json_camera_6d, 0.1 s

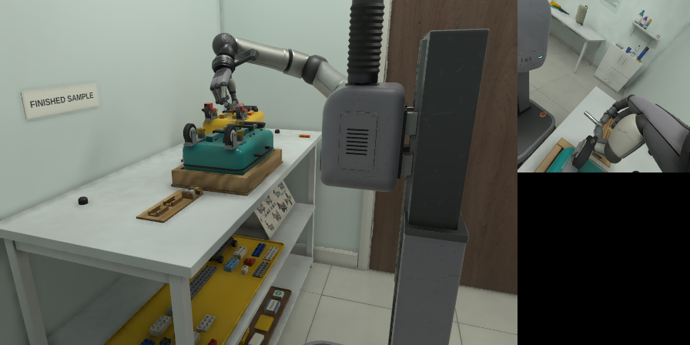R -74 -174 1029, 29 94 19, -37 29 -88, 4, tips 16 26 90, 16 48 91, 6 38 53, -8 36 46. Base. Camera 1153, -1 -95 -31
{"arm": {"position": [-0.074, -0.174, 1.029], "rotation": [0.883, -0.182, -0.434, -0.374, 0.289, -0.881], "gripper": 0.004, "thumb": [0.016, 0.026, 0.090], "index": [0.016, 0.048, 0.091], "middle": [0.006, 0.038, 0.053], "ring": [-0.008, 0.036, 0.046]}, "base": [0.000, 0.000, 0.000]}

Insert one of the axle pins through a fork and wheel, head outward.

{"arm": {"position": [-0.073, -0.174, 1.028], "rotation": [0.883, -0.180, -0.433, -0.373, 0.289, -0.881], "gripper": 0.000, "thumb": [0.016, 0.031, 0.088], "index": [0.016, 0.043, 0.089], "middle": [0.006, 0.038, 0.053], "ring": [-0.008, 0.037, 0.046]}, "base": [0.039, -0.009, 0.000]}
